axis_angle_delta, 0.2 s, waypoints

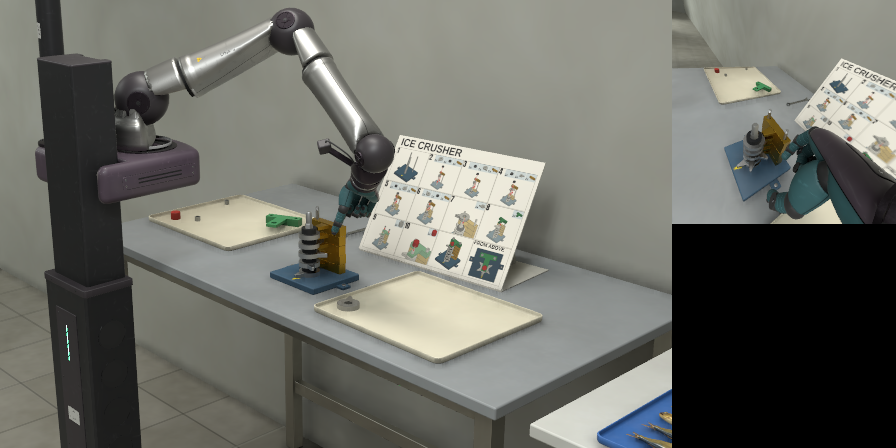R 312 -349 159, -22 31 -92, 81 58 0, 30, tips 16 16 124, 16 78 125, 6 43 73, -10 40 65, -22 39 59. Base. Camera -1142 -1862 813, 66 69 -30, 72 -69 0

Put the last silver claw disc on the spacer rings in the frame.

position: -1.8 -2.7 -1.3; rotation: -0.12 -0.04 -0.99 18.2; gripper: 3.7; thumb: 0.0 -0.5 0.0; index: 0.0 0.6 0.0; middle: 0.0 0.0 0.1; ring: 0.0 0.0 0.1; little: 0.0 0.0 0.1
base: 0.0 0.0 0.0
